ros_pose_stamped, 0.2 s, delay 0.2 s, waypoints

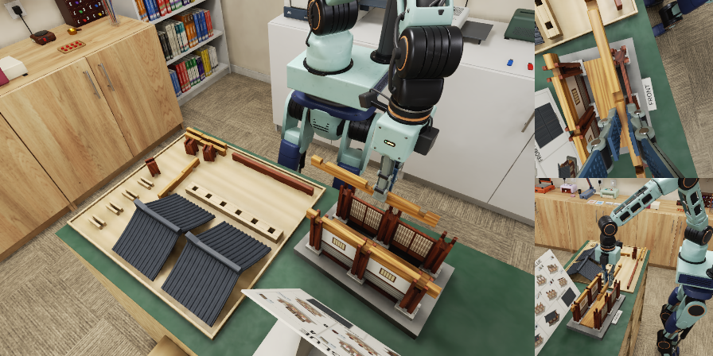R 412 325 197, 0 -1 -100, -100 9 0, 11. Base. Camera 880 407 691, -54 -43 -72, -57 82 -6
pose: {position: {x: 0.4123, y: 0.3253, z: 0.1967}, orientation: {x: 0.673, y: -0.740, z: 0.005, w: 0.004}}
gripper: {position: 0.0109}
base: {forward: 0.0000, left: 0.0000, turn_left: 0.000}

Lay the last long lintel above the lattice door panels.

pose: {position: {x: 0.4066, y: 0.3834, z: 0.1807}, orientation: {x: 0.665, y: -0.746, z: 0.000, w: 0.001}}
gripper: {position: 0.0001}
base: {forward: 0.0000, left: -0.0005, turn_left: 0.000}
